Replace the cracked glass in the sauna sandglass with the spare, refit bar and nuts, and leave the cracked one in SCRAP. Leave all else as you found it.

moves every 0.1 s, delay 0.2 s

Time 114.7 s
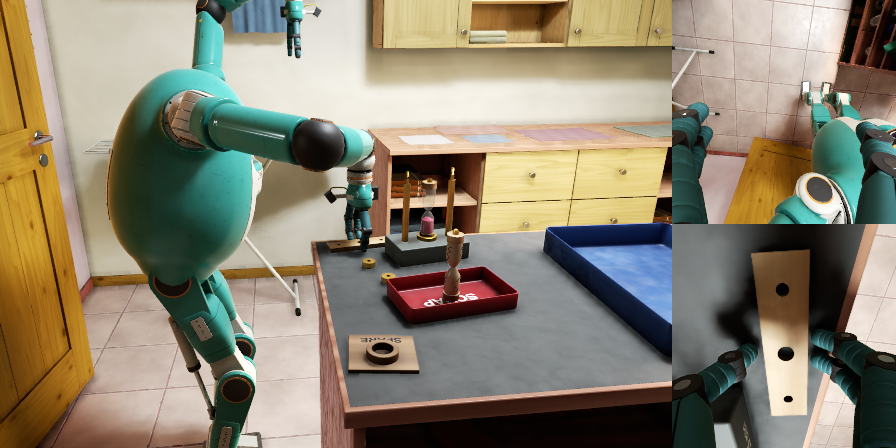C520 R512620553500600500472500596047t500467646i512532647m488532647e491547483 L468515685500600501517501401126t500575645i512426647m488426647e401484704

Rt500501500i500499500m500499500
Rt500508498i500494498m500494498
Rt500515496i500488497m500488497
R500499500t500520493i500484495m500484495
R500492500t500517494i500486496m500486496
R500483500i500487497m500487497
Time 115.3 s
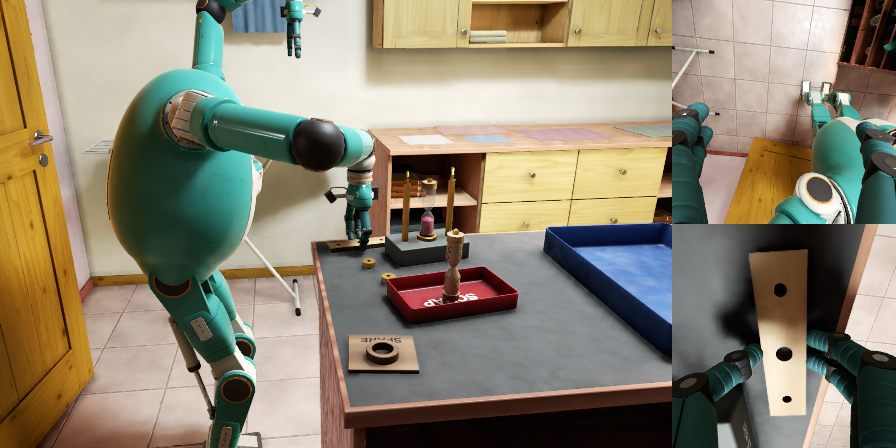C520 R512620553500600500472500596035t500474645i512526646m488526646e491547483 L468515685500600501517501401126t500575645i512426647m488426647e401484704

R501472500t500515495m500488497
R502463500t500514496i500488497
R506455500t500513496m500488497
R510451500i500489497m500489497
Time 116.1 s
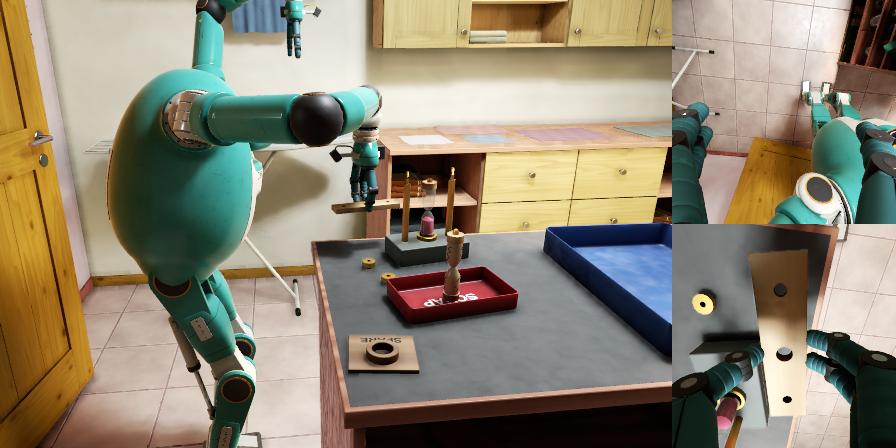C520 R518591553500600500472500596035t500474645i512526646m488526646e491532484 L468515685500600501517501401126t500575645i512426647m488426647e401484703

R538465499
R541468499t500511497i500491498m500491498
R542472499
R539477499t500510497i500492498m500492498
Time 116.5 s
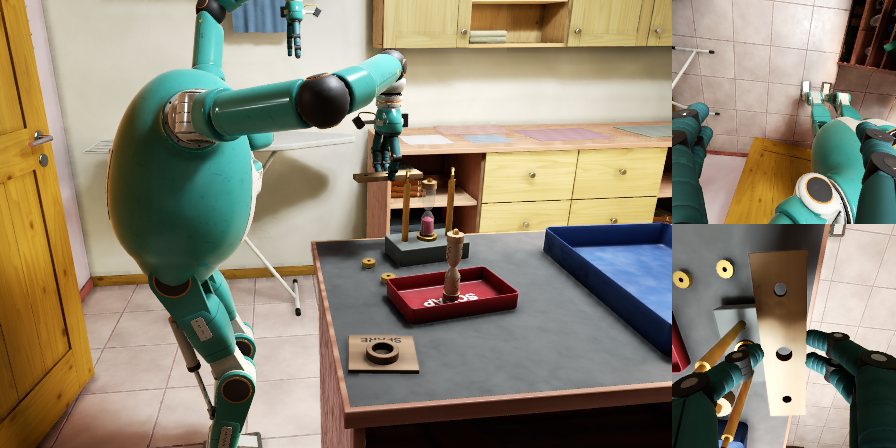C520 R533574553500600500472500596035t500474645i512526647m488526646e496527492 L468515685500600501517501401126t500575645i512426647m488426647e401484703

R530484500500500500500
R521489500
R513493499
R507496499500500499500
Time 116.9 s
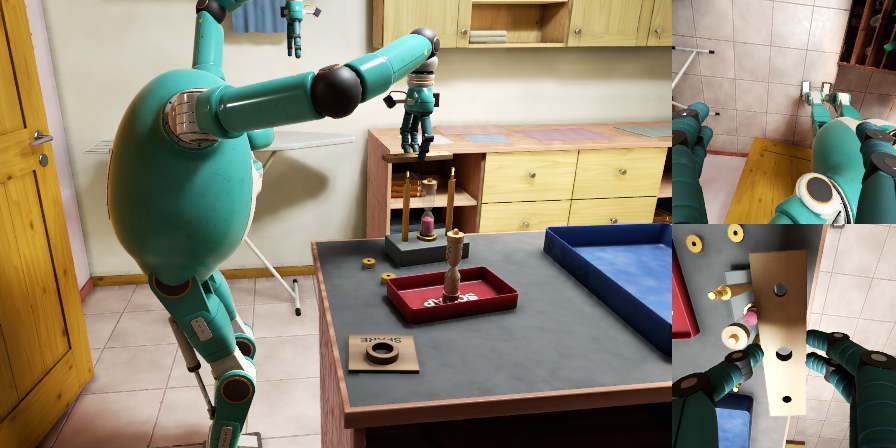C520 R548565554499600500472500596035t500474645i512526647m488526646e500525501 L468515686500600501517501401126t500575645i512426647m488426647e401484703

R503498500
hold
R500500500
hold
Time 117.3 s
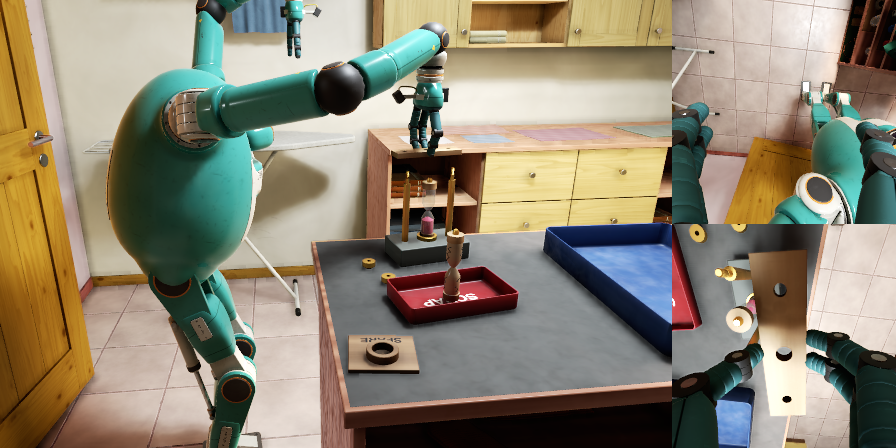C520 R550564554500600500472500596035t500474645i512526647m488526646e501525502 L468515685500600501517501401126t500575645i512426647m488426647e401484703

R500500498
R500500492
R499500484e493497489
R499500473500499500500
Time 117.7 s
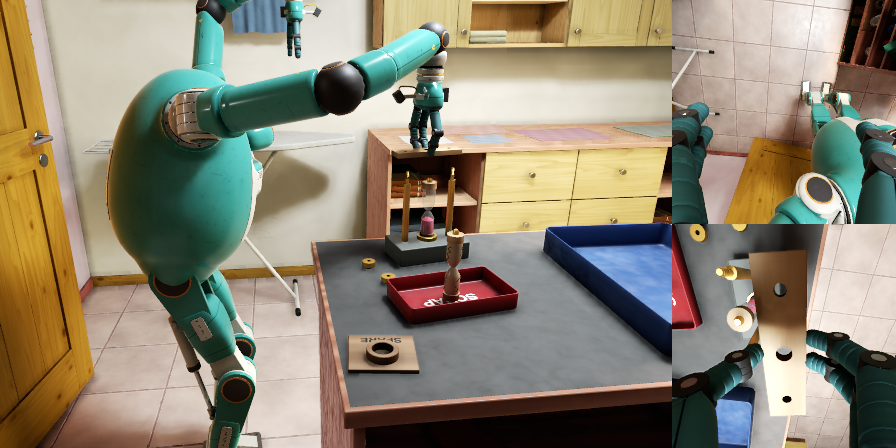C520 R551563553500600500472500596035t500474645i512526647m488526646e501524502 L468515686500600501517501401126t500575645i512426647m488426647e401484704

R499501467
R499508473
R500513484
R500514494
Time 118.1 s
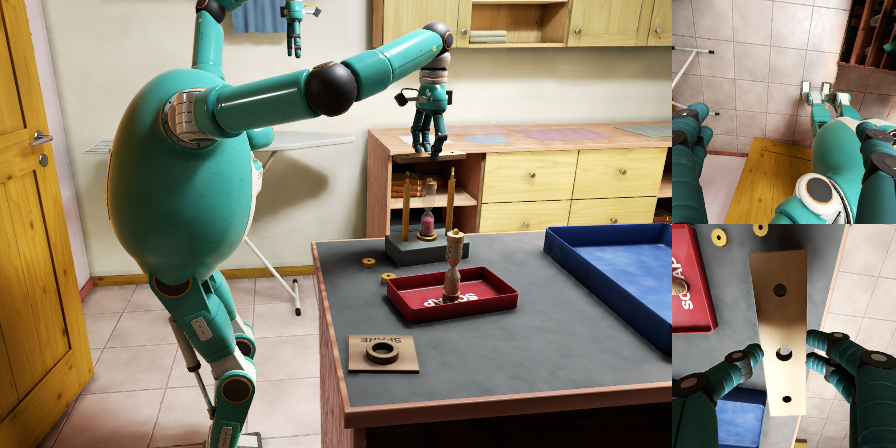C520 R551564542500600500471500596035t500474645i512526647m488526646e497524495 L468515685500600501517501401126t500575645i512426647m488426647e401483703

R500511499
R500509500
R500508500
R500505500
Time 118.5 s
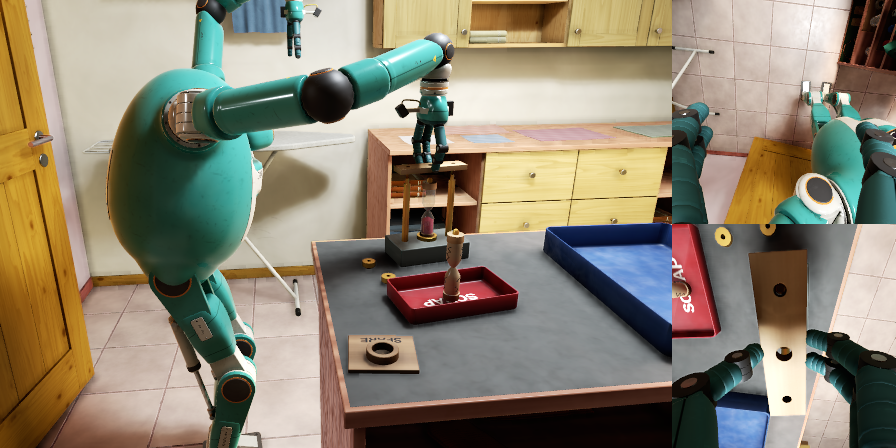C520 R551570539500600500471500596035t500474645i512526647m488526646e495527491 L468515686500600501517501401126t500575645i512426647m488426647e401483703

R500502500
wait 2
R500500500
R500501500
R500502500
R500504501
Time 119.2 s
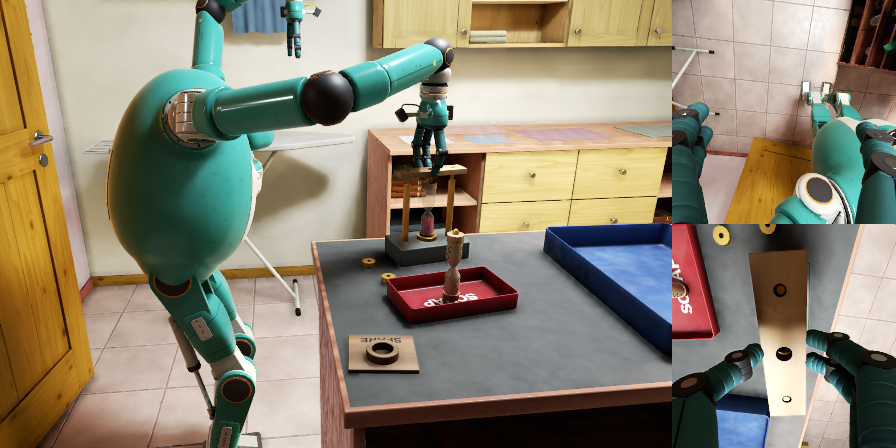C520 R551571539500600500471500596035t500474645i512526647m488526646e495528491 L468515685500600501517501401126t500575645i512426647m488426647e401483703

R500505501
R500505500
R500504500
R500504500
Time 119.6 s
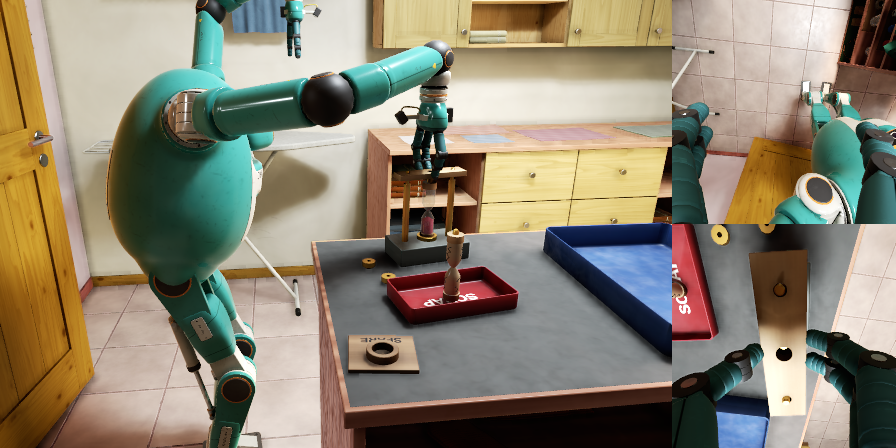C520 R551573539500600500471500596035t500474645i512526647m488526646e495528491 L468515685500600501517501401126t500575645i512426647m488426647e401483703

R500504500
R500505500
hold
R500502500
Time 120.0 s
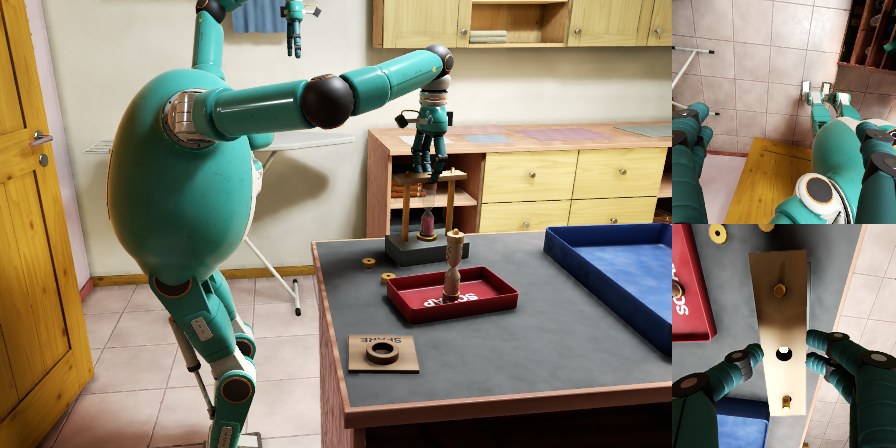C520 R551575539500600500471500596035t500474645i512526647m488526646e495529491 L468515685500600501517501401126t500575645i512426647m488426647e401483703

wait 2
R500500500t500508498i500494499m500494499
Rt500503500i500498500m500498500
R500499500t500499500i500501500m500501500
R500497500t500498500i500502500m500502500
R500491500t500497500i500503500m500503500
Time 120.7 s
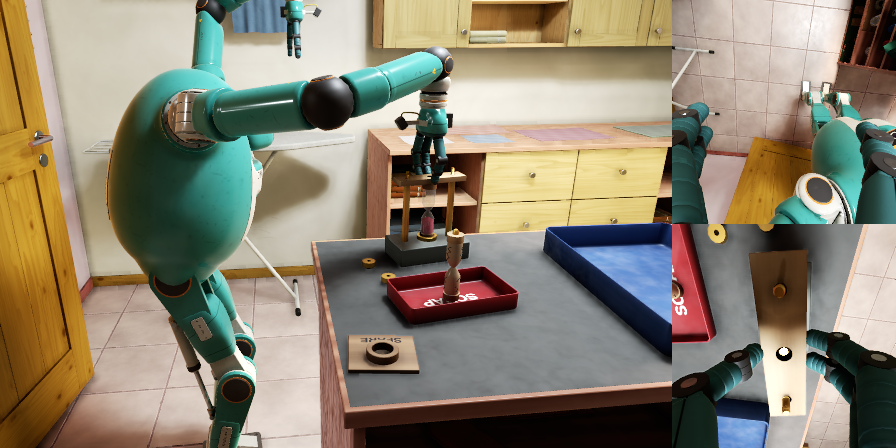C520 R551575539500600500471500596037t500472646i512527647m488527647e495529491 L468515685500600501517501401126t500575645i512426647m488426647e401483703

R499482500t500496500i500504500m500504500
R498473499500498500500t500494500i500506500m500506500
R495470498500494500500e496484500
R481479492500489500500
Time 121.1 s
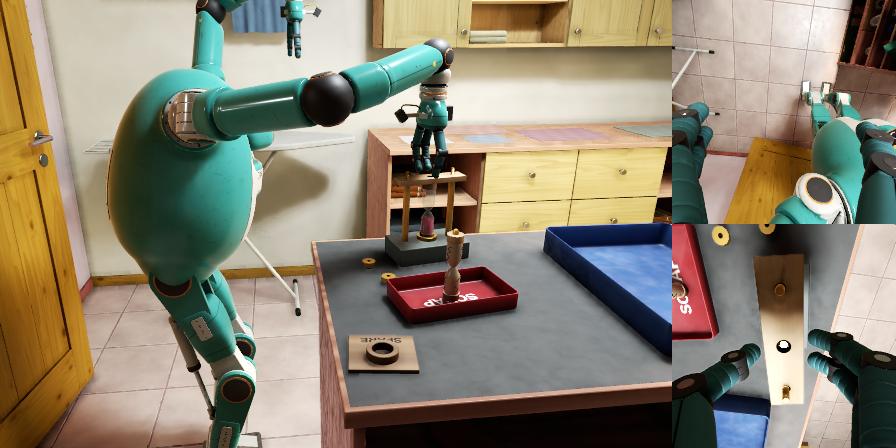C520 R550568539500600500470500595045t500468646i512531647m488531647e495527491 L468515685500600501517501401126t500575645i512426647m488426647e401483703

R465493485500484500500
R458507481500482500500
R459516482500482500500
R462525484500481501500
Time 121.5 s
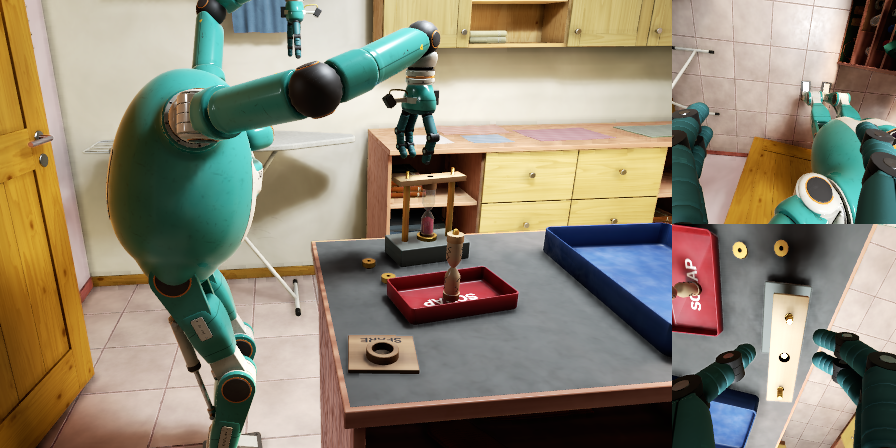C520 R538564533501600500451501587051t500465646i512534647m488534647e487524481 L468515685500600501517501401126t500575645i512426647m488426647e401484703

R465530485500481501500
R469536487500481500500
R475540490500482500500
R482546492500486501500
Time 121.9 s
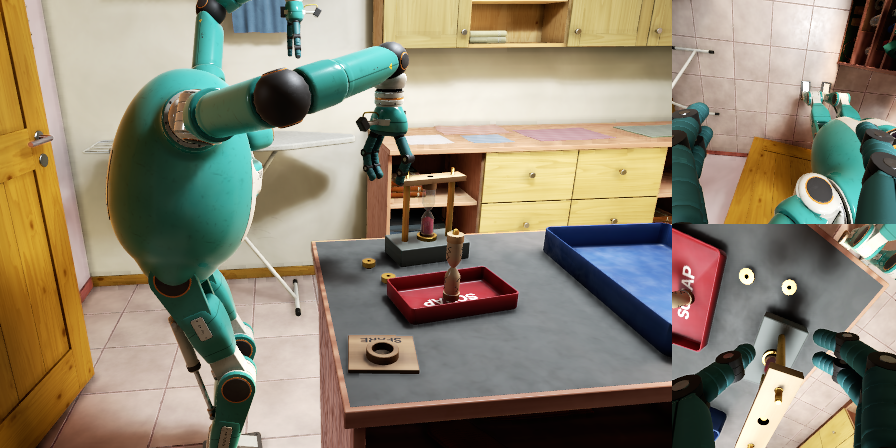C520 R523577526501600500428501570051t500465646i512534647m488534647e474526470 L468515686500600501517501401126t500575645i512426647m488426647e401484703

R487549494500491501500e490506493
R492550496
R495546497
R497537499500500500500
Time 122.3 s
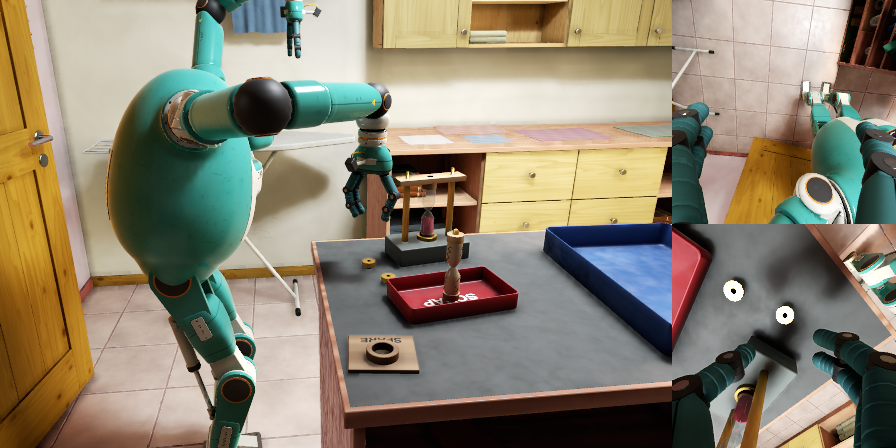C520 R517595524500600500419500558051t500465646i512534647m488534647e470528466 L468515685500600501517501401126t500575645i512426647m488426647e401483703

R499524500
R500511500
hold
R500501500
